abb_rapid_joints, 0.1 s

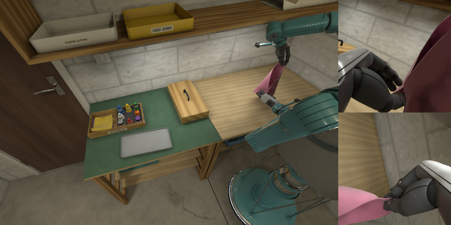R joints 115 -6 -121 58 106 -116 111, 481 -103 1110, -44 -17 -88, 37 -93 0, 0, tips 16 42 125, 22 51 126, 4 46 124. L joints 22 5 -75 89 111 77 -24, 453 -48 924, 82 -49 -30, -57 -77 -28, 16, tips 15 -31 124, 21 -62 125, 4 -62 125. Torso joints 361. Base. Camera -118 705 1609, 65 -13 -75, -26 -96 -6
T_ROB_R: MoveAbsJ [114.8,-6.2,-121.2,58.2,105.5,-115.6,110.7], vmax, fine, tool0;
T_ROB_R: g_MoveTo 0.0;
T_ROB_R: Set_thumb [16.4,41.9,124.9];
T_ROB_R: Set_index [22.4,51.1,125.9];
T_ROB_R: Set_middle [3.7,45.8,124.1];
T_ROB_L: MoveAbsJ [21.7,4.7,-74.5,88.8,111.3,77.5,-23.6], vmax, fine, tool0;
T_ROB_L: g_MoveTo 15.7;
T_ROB_L: Set_thumb [15.1,-31.5,124.1];
T_ROB_L: Set_index [20.7,-62.0,125.0];
T_ROB_L: Set_middle [4.3,-62.4,125.3];
Set_torso [360.6];
Set_base [0.0,0.0,0.0];

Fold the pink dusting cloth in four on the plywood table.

T_ROB_R: Set_thumb [18.2,67.4,113.6];
T_ROB_R: Set_index [19.0,33.3,117.7];
T_ROB_R: Set_middle [4.8,40.6,121.5];
T_ROB_L: MoveAbsJ [21.4,4.4,-74.7,88.7,110.9,77.7,-23.5], vmax, fine, tool0;
T_ROB_L: g_MoveTo 8.5;
T_ROB_L: Set_thumb [15.1,-34.8,124.2];
T_ROB_L: Set_index [20.7,-57.9,125.0];
T_ROB_L: Set_middle [4.3,-57.4,125.3];
Set_base [0.0,0.2,0.0];
